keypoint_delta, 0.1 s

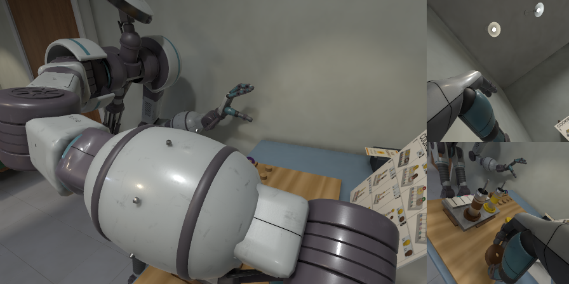R 95 408 269, 0 100 -1, 14 1 99, 46, tips 22 24 153, 34 90 155, 9 90 154. L 144 295 1070, 87 2 -50, 3 100 8, 119, tips 21 14 152, 30 -130 154, 6 -130 154. Base. Camera 543, -2 40 92, 100 5 0

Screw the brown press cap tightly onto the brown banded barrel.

R486452523505500515490500487t501515498i499492499m500492498 L500500500t500500500i500500500m500500500
